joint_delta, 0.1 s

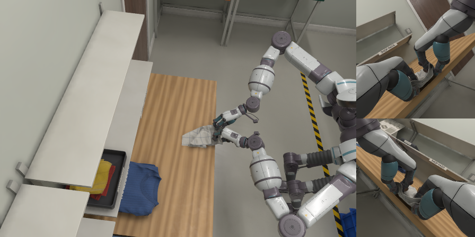R joints 137 49 -124 125 4 -47 101, 751 -84 817, 43 17 -88, 82 34 47, 0, tips 22 49 152, 30 68 154, 6 69 153. L joints 99 44 -79 123 12 -60 70, 751 2 816, 44 -17 -88, -82 33 -47, 0, tips 22 -51 151, 30 -69 154, 6 -69 153. Torso joints 293. Base. Camera 999 883 2194, 1 -59 -81, -99 -10 7

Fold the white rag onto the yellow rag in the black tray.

R522501497502517508500500t501506498i500494498m500500500 L518500504501523495493500t501496499i500505499m500500500
